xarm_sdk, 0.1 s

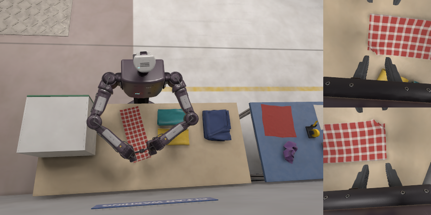R 545 -83 1051, -5 17 -98, 96 26 0, 36. L 514 36 1051, 4 -17 -98, -97 -26 0, 34. Base. Camera 713 -46 2686, -32 12 -94, 7 99 10
right.set_servo_cartesian([545.1, -83.5, 1050.8, -179.9, -10.0, 105.3])
right.set_gripper_position(278)
left.set_servo_cartesian([513.6, 36.1, 1050.5, 179.8, -10.0, -74.8])
left.set_gripper_position(266)
base.move(0.0, 0.0, 0.0)

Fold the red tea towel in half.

right.set_servo_cartesian([545.9, -83.4, 1046.9, -179.8, -10.0, 105.3])
left.set_servo_cartesian([514.2, 36.0, 1046.7, 179.7, -10.0, -74.9])
base.move(0.3, -0.2, 0.0)
